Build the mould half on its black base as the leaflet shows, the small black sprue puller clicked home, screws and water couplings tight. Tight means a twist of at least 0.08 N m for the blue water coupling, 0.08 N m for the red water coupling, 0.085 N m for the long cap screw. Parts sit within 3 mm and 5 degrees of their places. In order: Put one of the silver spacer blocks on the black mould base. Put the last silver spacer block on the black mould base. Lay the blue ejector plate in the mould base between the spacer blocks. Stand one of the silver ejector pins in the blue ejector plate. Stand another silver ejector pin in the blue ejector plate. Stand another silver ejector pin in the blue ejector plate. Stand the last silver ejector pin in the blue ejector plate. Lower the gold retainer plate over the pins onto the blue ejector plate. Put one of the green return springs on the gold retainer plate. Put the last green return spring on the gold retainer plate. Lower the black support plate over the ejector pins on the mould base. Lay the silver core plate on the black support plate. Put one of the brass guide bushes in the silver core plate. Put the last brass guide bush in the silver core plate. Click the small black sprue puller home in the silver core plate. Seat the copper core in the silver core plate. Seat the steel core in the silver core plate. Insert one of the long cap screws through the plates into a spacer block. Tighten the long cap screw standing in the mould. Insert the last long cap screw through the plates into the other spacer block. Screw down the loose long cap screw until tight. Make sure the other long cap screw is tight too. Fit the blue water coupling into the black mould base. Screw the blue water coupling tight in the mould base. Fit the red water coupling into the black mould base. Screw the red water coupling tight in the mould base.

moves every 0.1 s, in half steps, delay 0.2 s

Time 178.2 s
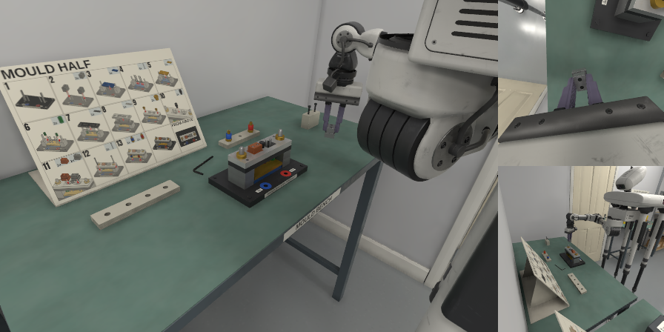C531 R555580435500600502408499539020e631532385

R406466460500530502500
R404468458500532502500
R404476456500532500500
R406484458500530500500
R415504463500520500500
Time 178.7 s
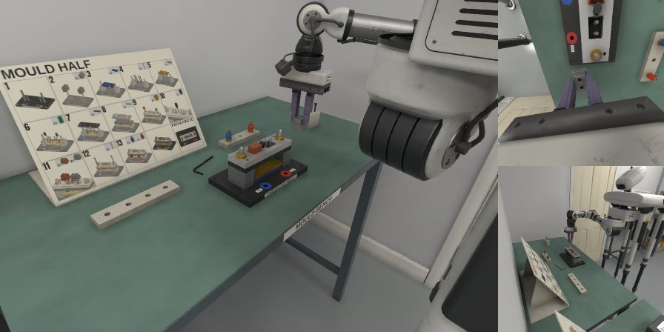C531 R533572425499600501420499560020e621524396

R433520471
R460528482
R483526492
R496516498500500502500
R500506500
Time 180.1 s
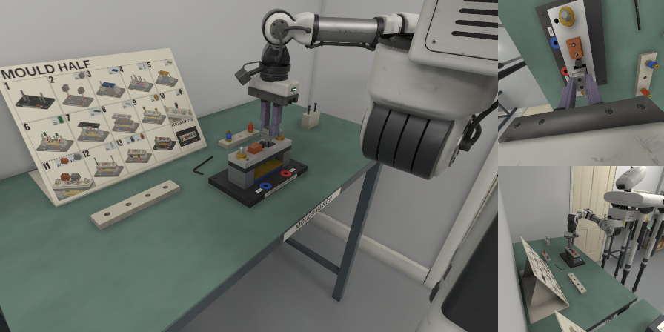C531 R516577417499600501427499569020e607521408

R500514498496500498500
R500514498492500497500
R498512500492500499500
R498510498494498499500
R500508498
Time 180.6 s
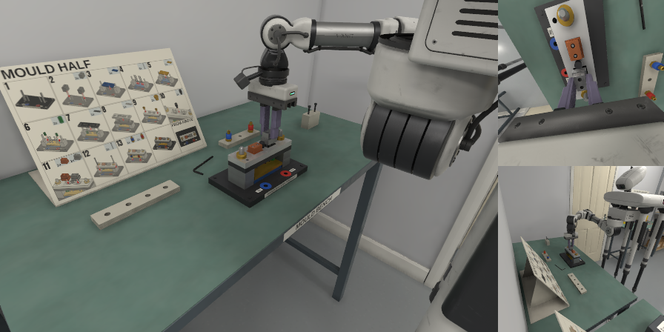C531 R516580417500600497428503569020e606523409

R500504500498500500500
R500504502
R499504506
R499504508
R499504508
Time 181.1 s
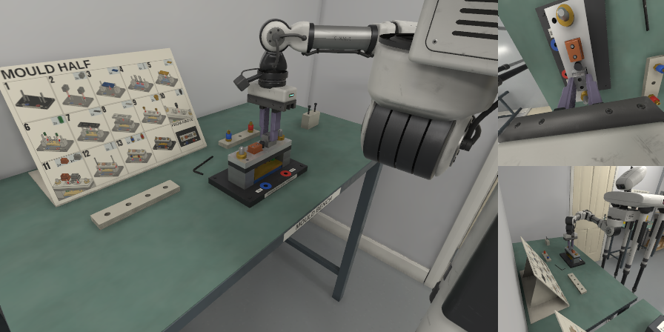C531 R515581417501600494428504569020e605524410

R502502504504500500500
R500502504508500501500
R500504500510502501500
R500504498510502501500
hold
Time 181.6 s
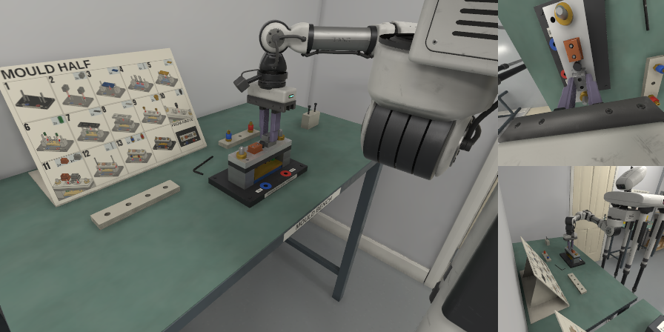C531 R515582418500600495427503568020e605524410

hold
hold
R500504500
R500510500
R500512500
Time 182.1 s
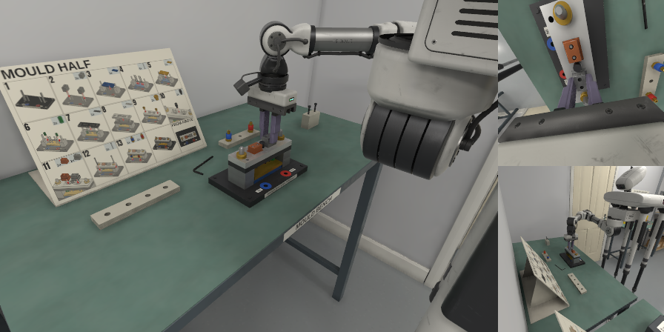C531 R516582418500600500428500569020e606523409

R500510500
R500506500
hold
hold
R500504500500500500510
R500504500500500500509
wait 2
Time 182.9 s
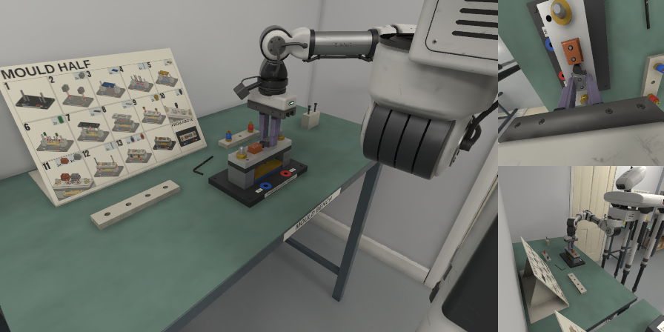C531 R515584418500600500428500569020e606524409

hold
hold
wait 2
R502478502
R505454509
R517442532
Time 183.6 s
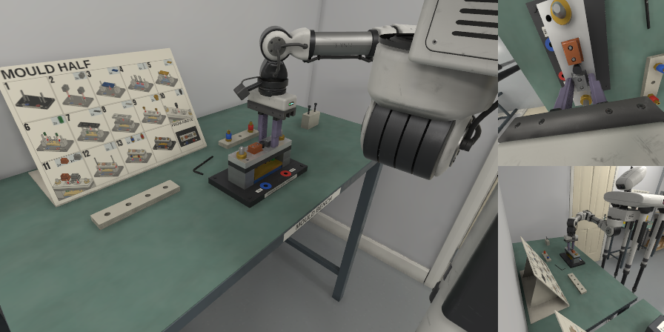C531 R516584418500600500428500569029e606524409

R532448560500504500500
R544464583500518500500
R549480593500534500500
R550492598500548500500
R552498600500554500500
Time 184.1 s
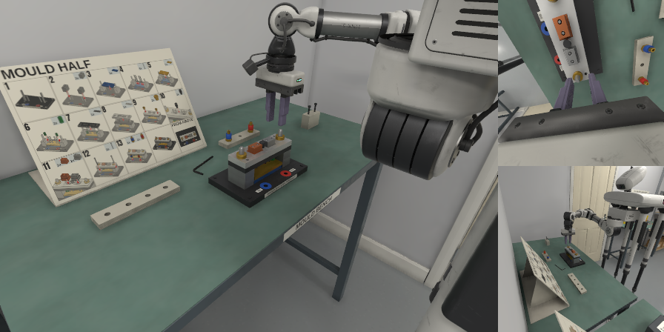C531 R523572431500600500434500575029e610520405

R552504600500554500500
R552508600502548500500
R552510600502544498500
R552512600502540498500
R552512600502540500500
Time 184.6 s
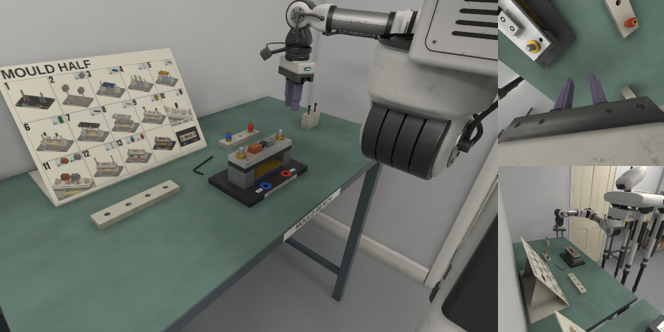C531 R536573456499600499472500596029e610520405

R550512600502538500500
R552512600502538500500
R550512602502538500500
R550514602500542500500
R548514597500542500500
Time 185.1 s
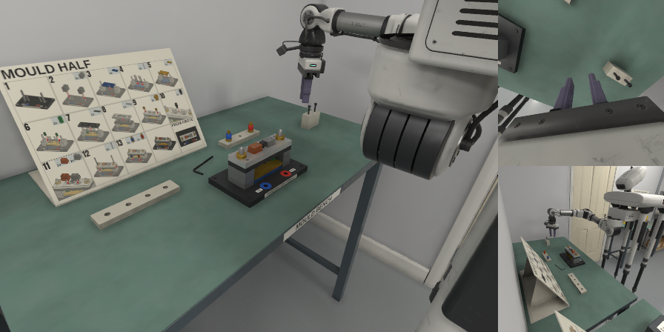C531 R548575479499600500503501600029e606522409

R544516585502536498500
R535518568502528498500
R521520546502516498500
R511522527
R503514512
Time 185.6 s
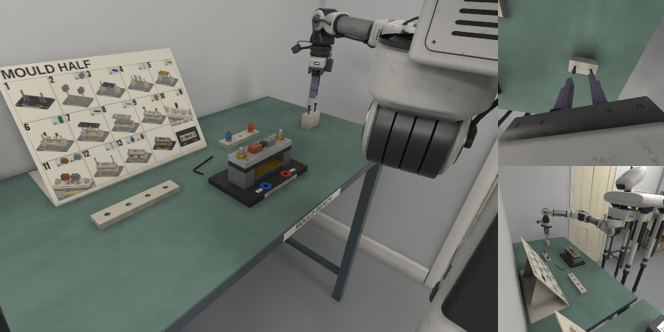C531 R560580503498600499537502593029e591527418

hold
hold
hold
hold
hold
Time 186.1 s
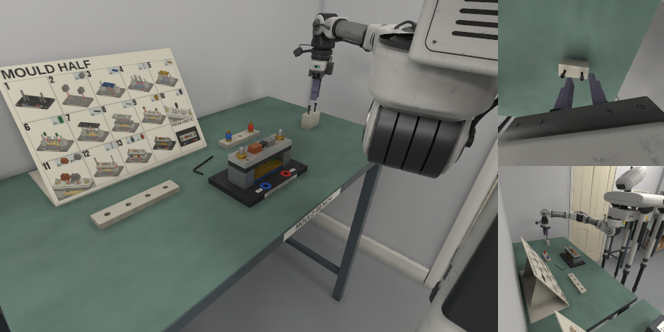C531 R561582505499600500538501593029e590528419

hold
R500516500
R500528500502500502500
R502530500
R502520500
R500510500
hold
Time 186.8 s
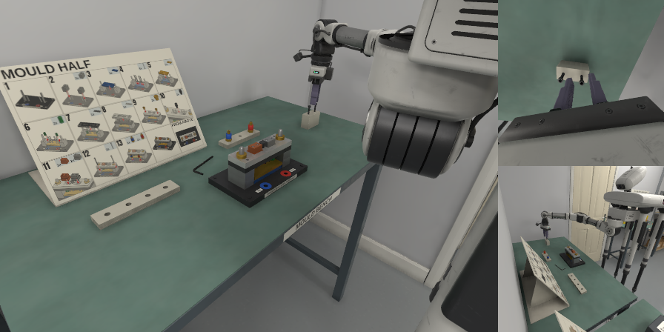C531 R561587505498600501538500593029e591530419

hold
R500500500500500500471
hold
hold
hold
hold
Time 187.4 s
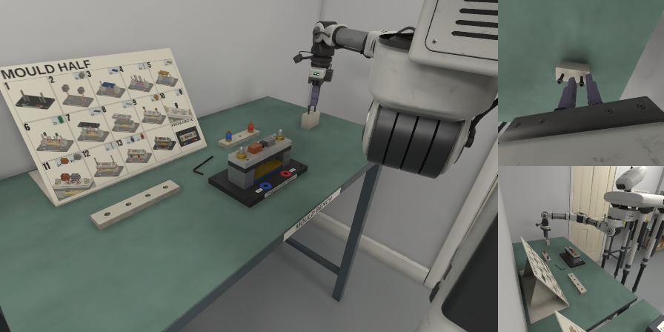C531 R561588505498600501538500593011e591531419

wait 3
R500476500
R498450500
R498420500
R496406496
R484404476500502500500
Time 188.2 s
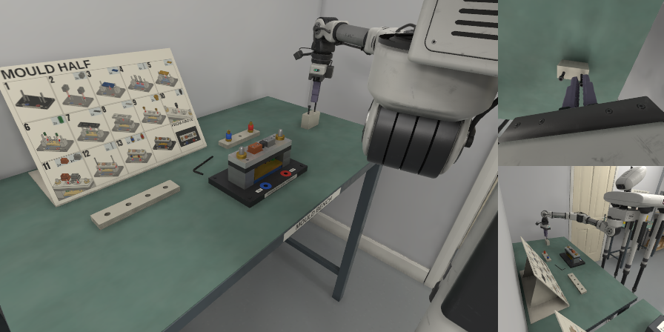C531 R561583505498600501538500593009e591528419

R473418451500506500500
R459448425500510500500
R449478408500514500500
R442496402500516500500
R442500400500514500500
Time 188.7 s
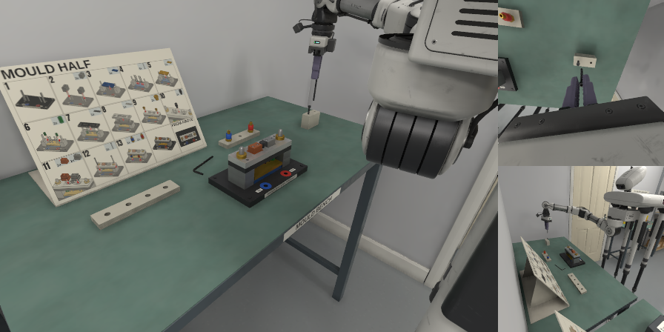C531 R555562494498600502542499591008e598516412

R442500400498514500500
R442500400498514500500
R442502400498514500500
R442500400500514500500
R442500400500514500500
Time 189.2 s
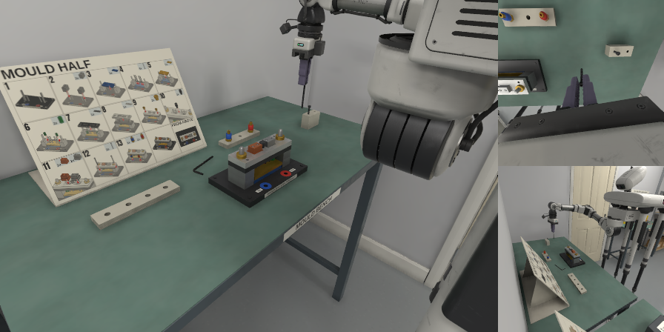C531 R542561471500600503552498585008e606512406

R440500399500514500500e501484494
R440502399498514500500
R442502402498514500500e491498507
R449506410500514500500e488514515
R455510425500512500500e486514517
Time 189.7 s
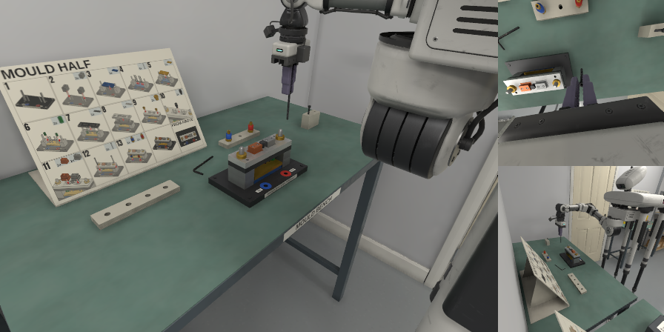C531 R527561446501600503562497578008e608507403

R469516449498508500500
R483518470
R493514487
hold
hold
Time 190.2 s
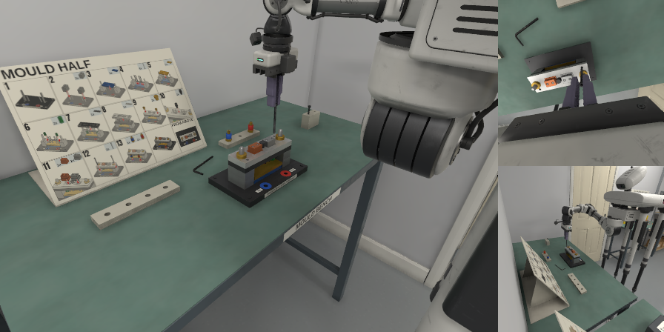C531 R518564429501600503569497573008e605508405

hold
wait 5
R505502507500500502500
R509502511500500504500
R507502509500500504500
hold
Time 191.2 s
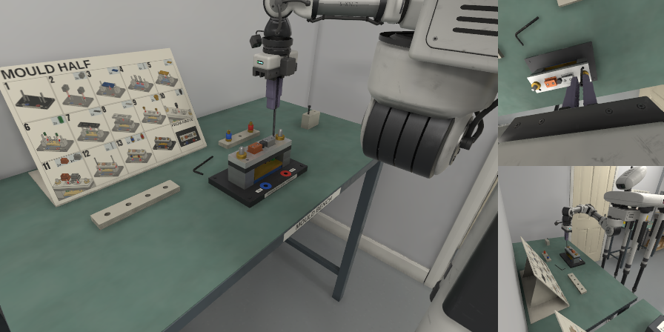C531 R518565430500600502569498573008e606510405

R500504500
R500506500
R502508500
R502508500
hold
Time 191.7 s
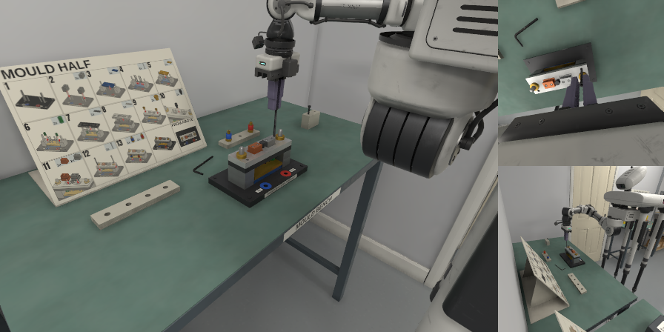C531 R519566430499600502569499573008e607510405

hold
hold
R500510500
R500522500
R500530500
R498532500500498500500
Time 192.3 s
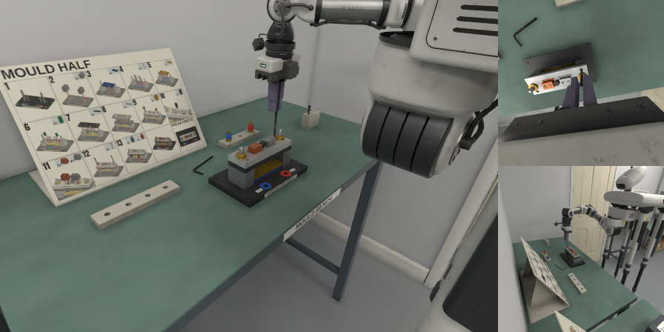C531 R519567430499600502569499573008e607511405

R498530500500486500500
R498526498500472500500
R500524498500464500500
R498524498500462500500
R498524498500462500500
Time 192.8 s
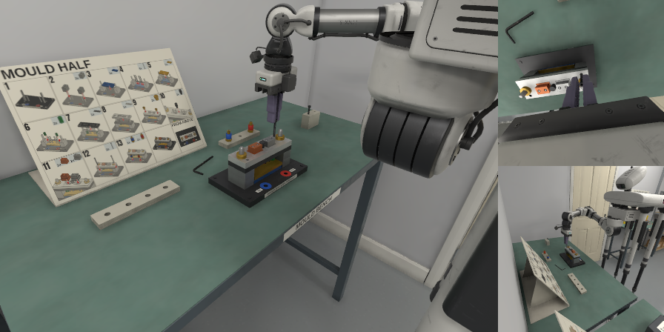C531 R519575430499600502561499579008e607515406

R498524498500462500500
R500522498500466500500
R500520500500470500500
R500516500500482500500
R498514500
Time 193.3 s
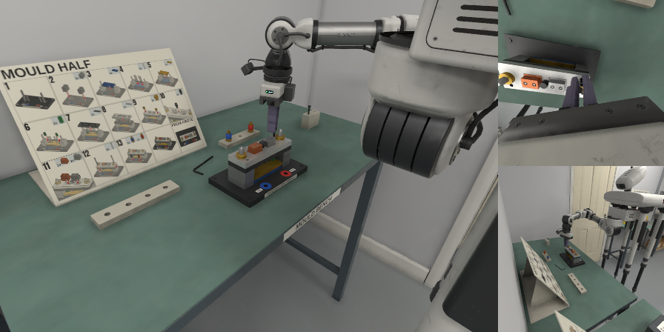C531 R518581430499600502533498595008e608520407

hold
R500504502
R500502502
hold
R500502502502502500500
R500502504502514500500
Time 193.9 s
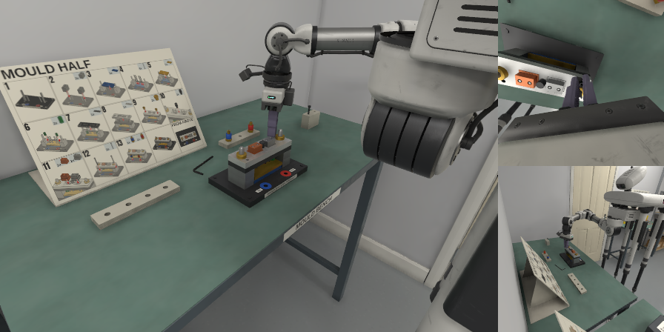C531 R518584430499600502525499597009e608522408

R500502504500532500500
R501502506500560500500
R503502506502584500500
R503502506502598500500
R505502507502598500500e500486496
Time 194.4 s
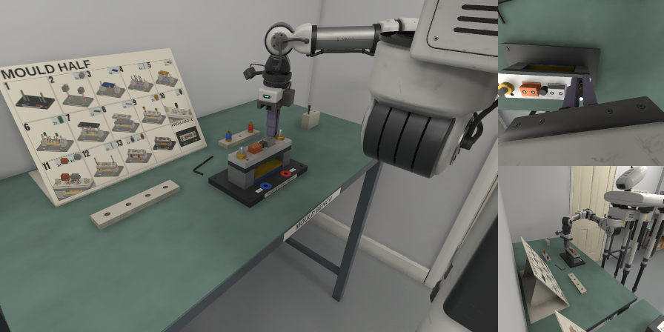C531 R519584430499600502559499581009e607520408

R504502504502582500500
R504502504500562500500
R502502502500534500500
hold
hold
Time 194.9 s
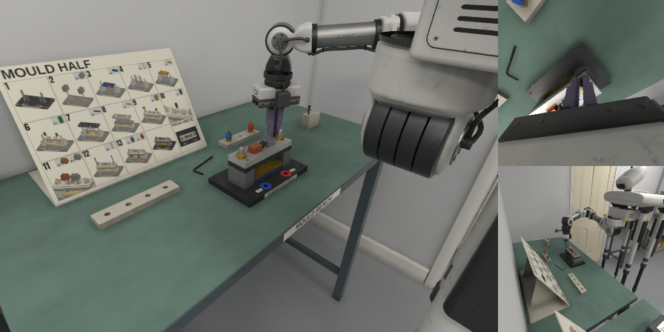C531 R519584431500600502595500531009e607517407

R500502502502502500510
R500502502502502500505
hold
R500502502500500500500
hold
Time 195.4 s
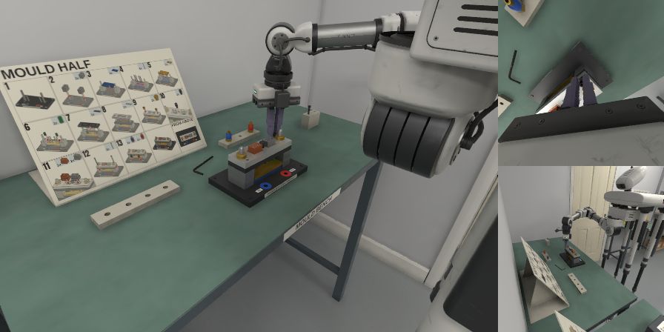C531 R519584431500600502595500530010e607516407

hold
hold
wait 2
R496502500498458500500
R492504497498414502500
R492502495498394502500
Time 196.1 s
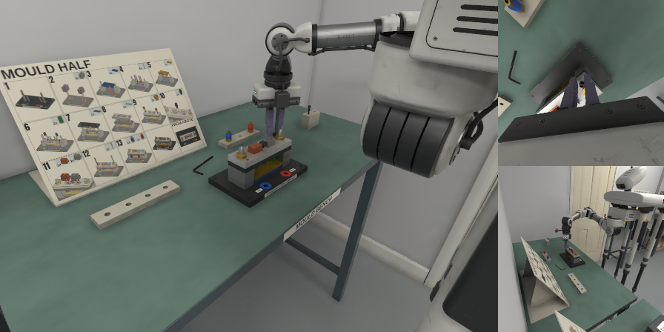C531 R519584431500600502595500530014e607517407

R495500493500394500500
R497500494500394498500
R497500494500398500500
R498500496500424500500
R500500496500456500500
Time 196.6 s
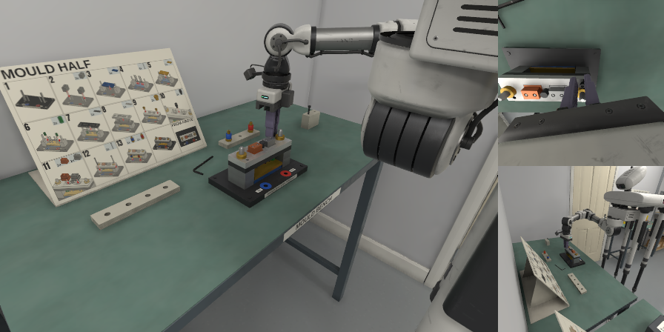C531 R518584430499600501540499591014e607522408

R500500498500480500500
hold
hold
R500502500500502500486
R500502500500504500500
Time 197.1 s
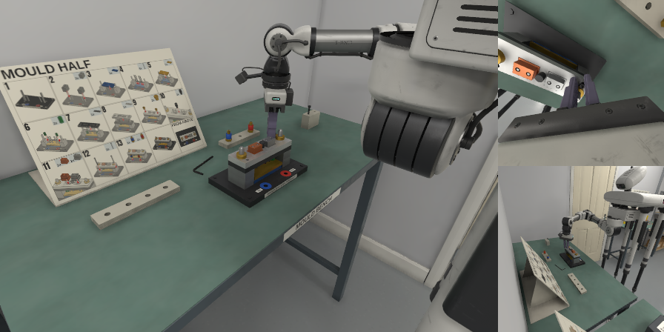C531 R518584429499600501502499600014e607523409

R500502500500514500500
R500502502500532500500
R502502504498568500500
R503502506498602500500e498488498
R505502507500622500500
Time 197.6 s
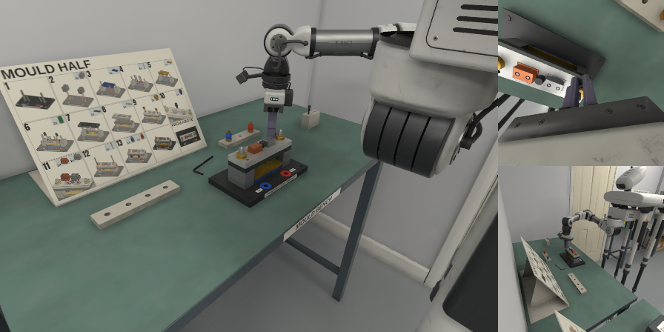C531 R518584429499600501514499599009e607523409

R506502505500626500500
R508502503500626500500
R508502503500618500500
R506502501500576500500
R502502498500532500500
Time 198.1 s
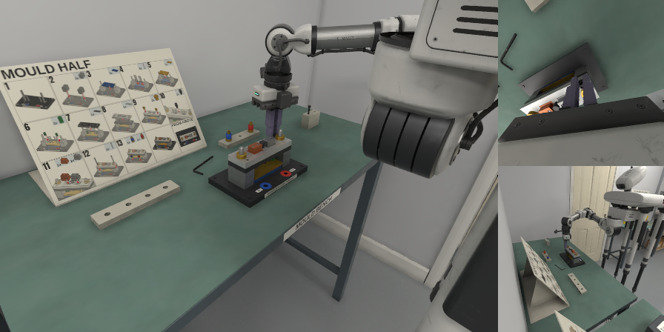C531 R519584431499600501595501531009e607516407

hold
hold
R500500498500500500510
R498500498500498500505
R498500498500486500500
R496500498500466500500
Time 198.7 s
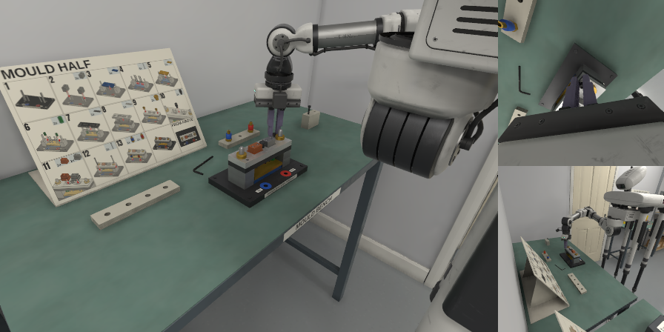C531 R520584431499600502600501508009e607515406

R494500497500428500500
R492500497500396500500e499532510
R492500495500378500500
R495500493500374500500
R497500492500374498500
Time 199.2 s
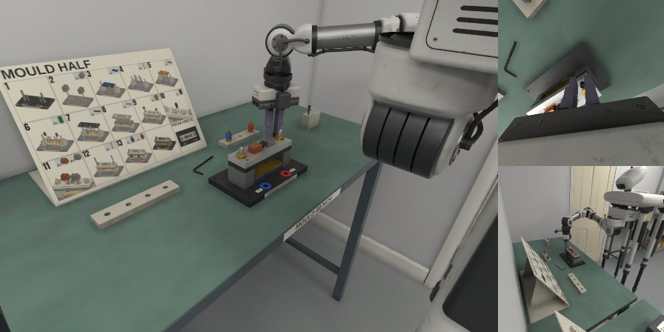C531 R519584431499600501586500551014e607519407

R497500492500382498500
R498500496500424500500
R500500498500470500500
hold
R500500500500500500500
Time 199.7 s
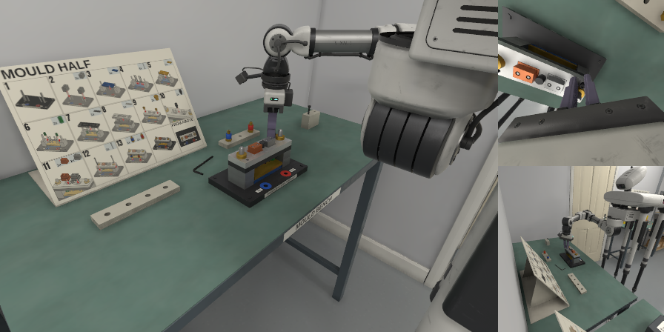C531 R518584429499600501505499600014e607524409

hold
R500500500
R500500500500500500486
hold
R500500500498504500500
R500502500498514500500
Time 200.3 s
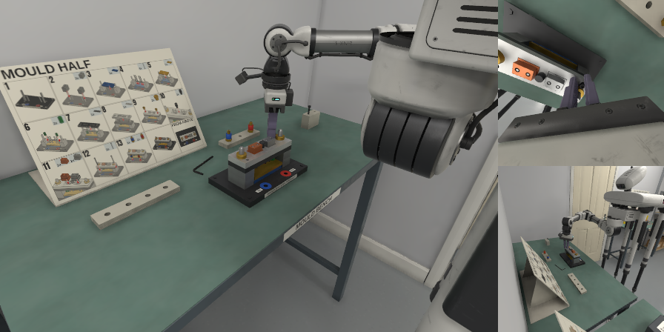C531 R518584429499600501503499600014e607524409

R500502500500530500500
R502502504500568500500
R503502506500604500500
R505502507500622500500
R506502505500626500500e503484494
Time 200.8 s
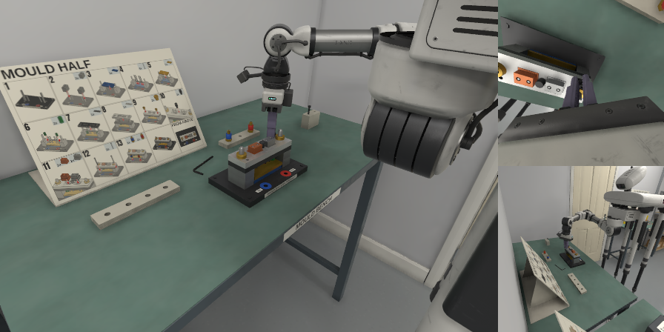C531 R518584430499600501536500593008e607521408

R508502503500628500500
R508502503500620500500
R506502501500578500500
hold
hold
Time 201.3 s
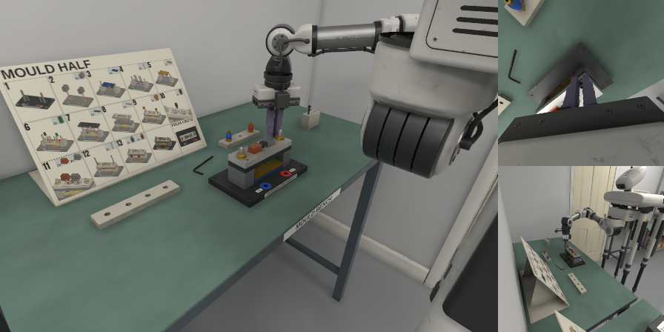C531 R519584431499600501598501522008e607517407

hold
R500502498500500500510
R500500498500500500506
hold
hold
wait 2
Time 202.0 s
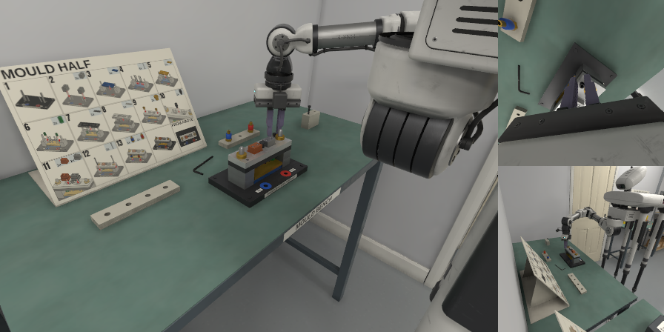C531 R520584431499600501600501509014e607516406

R498500500500494500500
R498500500500480500500
R496500500500450500500
R494500499500412500500
R492498497500386500500
